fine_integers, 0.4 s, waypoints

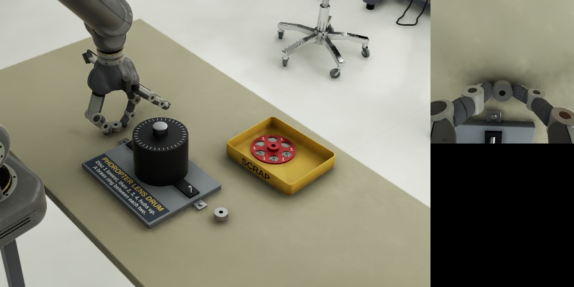R 437 31 24, 0 0 -100, 99 -12 0, 24, tips 0 -25 176, 30 121 160, 0 23 178, -30 125 157. Camera -417 -1040 1043, 59 52 -62, 68 -73 3
43669,3074,2426,23462,20891,9,2439,0,-2479,17629,3034,12097,16033,0,2290,17846,-3034,12498,15677

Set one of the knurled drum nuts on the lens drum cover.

43670,3083,3637,23462,20890,9,692,0,-1265,17233,3034,11470,16557,0,487,17148,-3034,11573,16501
